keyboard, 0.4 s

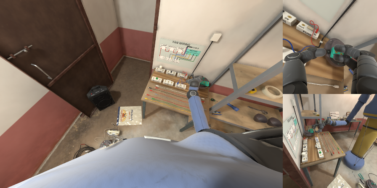R 573 783 689, 46 53 71, 85 -51 -17, 21, tips 0 -23 159, 15 21 160, -15 21 160. Base. Camera 1734, 0 84 54, 100 0 0

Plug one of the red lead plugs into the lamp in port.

> d38 f9 s72 k24 q11 l6
